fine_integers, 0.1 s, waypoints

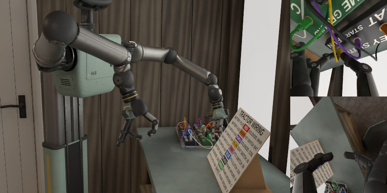R 456 -128 235, 36 10 -93, -88 -28 -37, 23, tips 0 -21 129, 23 102 130, 0 19 131, -23 103 129. L 516 580 73, 36 -15 -92, 19 98 -9, 7, tips 0 13 145, 23 -85 142, 0 -11 146, -23 -79 145. Base. Camera 1073 -1072 606, -54 82 -19, 84 55 1
45605,-12819,23519,-22731,16688,-3393,2272,0,-2128,12896,2303,10224,12956,0,1913,13094,-2303,10254,12929,51604,58042,7306,2358,27493,-1683,704,0,1334,14488,2303,-8475,14228,0,-1140,14620,-2303,-7900,14456,0,0,0

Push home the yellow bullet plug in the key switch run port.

45587,-12836,23481,-22724,16684,-3390,2332,0,-2116,12900,2303,10217,12963,0,1923,13086,-2303,10252,12942,51654,58019,7349,2355,27532,-1658,0,0,-41,13920,2303,-8400,14268,0,711,13686,-2303,-7998,14467,-4,24,-6
